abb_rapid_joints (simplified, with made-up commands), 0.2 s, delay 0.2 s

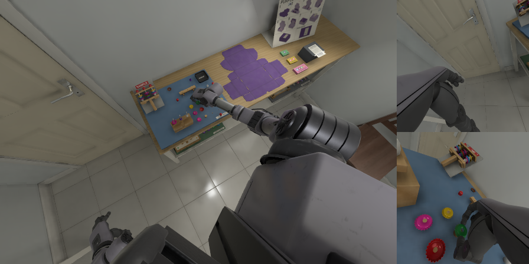R joints 0 27 73 36 -38 -13, 452 -481 833, 0 0 -100, 100 0 0, 14, tips 16 25 108, 22 64 110, 5 43 70, -11 40 62, -27 37 56. L joints -14 6 128 4 -77 4, 390 290 1015, 0 0 -100, -100 0 0, 96, tips 15 12 123, 26 -105 124, 5 -106 125, -16 -106 122, -40 -102 103. Torso joints 626. Base. Camera 187 -45 1710, 16 -27 -95, -86 -51 0
T_ROB_R: MoveAbsJ [0.3,27.1,72.8,35.9,-38.5,-12.7], v10, fine, tool0;
T_ROB_R: g_MoveTo 13.7;
T_ROB_R: Set_thumb [15.9,25.0,108.4];
T_ROB_R: Set_index [22.4,63.8,110.0];
T_ROB_R: Set_middle [5.0,43.4,70.0];
T_ROB_R: Set_ring [-11.4,40.3,62.1];
T_ROB_R: Set_little [-27.1,37.5,56.3];
T_ROB_L: MoveAbsJ [-13.7,6.3,128.0,4.1,-77.2,4.0], v10, fine, tool0;
T_ROB_L: g_MoveTo 96.0;
T_ROB_L: Set_thumb [15.0,12.0,123.1];
T_ROB_L: Set_index [25.9,-105.4,124.4];
T_ROB_L: Set_middle [5.0,-106.2,125.3];
T_ROB_L: Set_ring [-16.1,-106.4,121.7];
T_ROB_L: Set_little [-39.7,-102.0,103.2];
Set_torso [625.7];
Set_base [0.0,0.0,0.0];

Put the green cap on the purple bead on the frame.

T_ROB_R: MoveAbsJ [-5.3,27.5,91.7,27.6,-49.2,-0.5], v400, fine, tool0;
T_ROB_R: g_MoveTo 9.9;
T_ROB_R: Set_thumb [16.3,27.4,107.6];
T_ROB_R: Set_index [22.5,61.0,109.1];
T_ROB_R: Set_middle [5.0,43.4,68.6];
T_ROB_R: Set_ring [-11.4,41.1,61.5];
T_ROB_R: Set_little [-27.1,38.5,55.1];
T_ROB_L: MoveAbsJ [-13.7,6.4,128.0,4.1,-77.2,4.0], v10, fine, tool0;
Set_base [0.3,0.0,0.0];
